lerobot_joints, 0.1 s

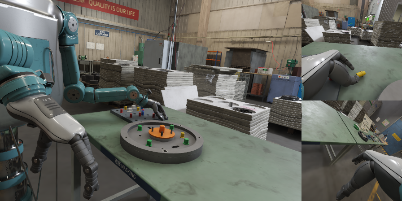R joints 19 11 -11 121 6 -96 15, 473 -206 137, 0 0 -100, 100 0 0, 96, tips 15 -12 123, 21 106 124, 4 106 125. L joints 1 9 35 95 3 -42 68, 448 548 30, 70 -10 -71, -13 -99 1, 12, tips 16 -28 124, 15 -67 125, 7 -44 74. Torso joints 352. Base. Camera 693 -434 342, -31 93 -21, 94 34 9
{"right_j1.pos": 19.4, "right_j2.pos": 11.2, "right_j3.pos": -11.4, "right_j4.pos": 120.7, "right_j5.pos": 5.7, "right_j6.pos": -95.8, "right_j7.pos": 15.5, "right_grip.pos": 100, "right_thumb_x.pos": 15.0, "right_thumb_y.pos": -12.0, "right_thumb_z.pos": 123.1, "right_index_x.pos": 21.2, "right_index_y.pos": 105.6, "right_index_z.pos": 124.3, "right_middle_x.pos": 4.0, "right_middle_y.pos": 106.3, "right_middle_z.pos": 125.3, "left_j1.pos": 1.5, "left_j2.pos": 9.4, "left_j3.pos": 34.7, "left_j4.pos": 94.5, "left_j5.pos": 2.6, "left_j6.pos": -41.9, "left_j7.pos": 67.8, "left_grip.pos": 13, "left_thumb_x.pos": 15.5, "left_thumb_y.pos": -27.7, "left_thumb_z.pos": 123.9, "left_index_x.pos": 15.3, "left_index_y.pos": -66.5, "left_index_z.pos": 125.0, "left_middle_x.pos": 6.5, "left_middle_y.pos": -43.6, "left_middle_z.pos": 74.5, "t1.pos": 351.6, "forward.pos": 0.0, "left.pos": 0.0, "turn_left.pos": 0.0}

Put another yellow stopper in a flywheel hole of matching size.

{"right_j1.pos": 19.4, "right_j2.pos": 11.2, "right_j3.pos": -11.4, "right_j4.pos": 120.7, "right_j5.pos": 5.7, "right_j6.pos": -95.8, "right_j7.pos": 15.5, "right_grip.pos": 100, "right_thumb_x.pos": 15.0, "right_thumb_y.pos": -12.0, "right_thumb_z.pos": 123.1, "right_index_x.pos": 21.2, "right_index_y.pos": 105.6, "right_index_z.pos": 124.3, "right_middle_x.pos": 4.0, "right_middle_y.pos": 106.3, "right_middle_z.pos": 125.3, "left_j1.pos": 1.5, "left_j2.pos": 9.2, "left_j3.pos": 34.8, "left_j4.pos": 94.3, "left_j5.pos": 2.3, "left_j6.pos": -41.3, "left_j7.pos": 68.0, "left_grip.pos": 13, "left_thumb_x.pos": 15.7, "left_thumb_y.pos": -27.6, "left_thumb_z.pos": 123.9, "left_index_x.pos": 15.2, "left_index_y.pos": -66.7, "left_index_z.pos": 125.0, "left_middle_x.pos": 6.4, "left_middle_y.pos": -43.6, "left_middle_z.pos": 73.8, "t1.pos": 351.6, "forward.pos": -0.1, "left.pos": 0.0, "turn_left.pos": 0.0}
